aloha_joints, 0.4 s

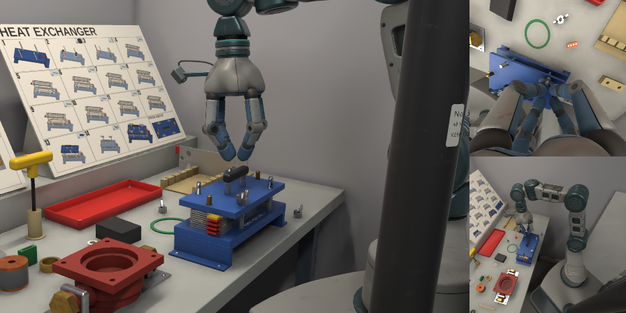R joints 47 -73 11 95 -23 82 129, 446 60 136, -16 -2 -99, 17 -99 -1, 16, tips 0 -17 158, 17 0 157, 0 18 157, -18 0 157. Torso joints 527. Base. Camera -356 491 369, 85 -45 -26, -46 -89 5
[0.825, -1.280, 0.193, 1.663, -0.395, 1.429, 2.244, 0.10, 0.000, -0.017, 0.158, 0.017, 0.000, 0.157, 0.000, 0.018, 0.157, -0.018, 0.000, 0.157, 0.527, 0.000, 0.000, 0.000]

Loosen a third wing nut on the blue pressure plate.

[0.784, -1.269, 0.223, 1.730, -0.310, 1.344, 2.422, 0.10, 0.000, -0.017, 0.158, 0.017, 0.000, 0.158, 0.000, 0.018, 0.157, -0.018, 0.000, 0.158, 0.527, 0.000, 0.000, 0.000]
